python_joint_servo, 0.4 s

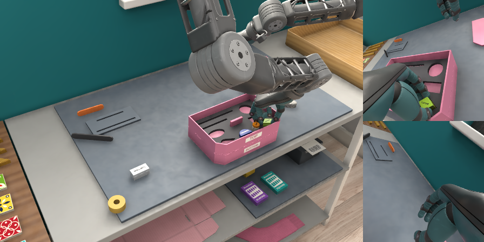R joints -24 35 -59 126 -28 -55 42, 160 -27 886, 0 0 -100, 85 53 0, 25, tips 15 26 124, 23 66 125, 6 67 125, -10 40 66. L joints -47 13 -69 95 -71 -88 128, -76 13 837, -3 -7 -100, -76 -65 7, 18, tips 15 -30 124, 24 -61 126, 6 -63 125, -10 -43 55. Torso joints 532. Base. Camera -688 683 1560, 66 -40 -64, -52 -86 0
right.servo_j([-0.426, 0.613, -1.032, 2.206, -0.497, -0.960, 0.731])
right.gripper.move(0.025)
right.move_thumb(0.015, 0.026, 0.124)
right.move_index(0.023, 0.066, 0.125)
right.move_middle(0.006, 0.067, 0.125)
right.move_ring(-0.010, 0.040, 0.066)
left.servo_j([-0.829, 0.223, -1.207, 1.661, -1.243, -1.528, 2.227])
left.gripper.move(0.018)
left.move_thumb(0.015, -0.030, 0.124)
left.move_index(0.024, -0.061, 0.126)
left.move_middle(0.006, -0.063, 0.125)
left.move_ring(-0.010, -0.043, 0.055)
torso.move(0.532)
base.move(0.000, 0.000, 0.000)

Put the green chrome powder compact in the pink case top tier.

right.servo_j([-0.427, 0.613, -1.032, 2.208, -0.498, -0.961, 0.732])
right.gripper.move(0.026)
right.move_index(0.023, 0.066, 0.126)
right.move_ring(-0.010, 0.040, 0.065)
left.servo_j([-0.828, 0.222, -1.206, 1.657, -1.240, -1.526, 2.227])
left.gripper.move(0.026)
left.move_thumb(0.015, -0.025, 0.124)
left.move_index(0.024, -0.066, 0.126)
left.move_middle(0.006, -0.068, 0.125)
left.move_ring(-0.010, -0.042, 0.056)
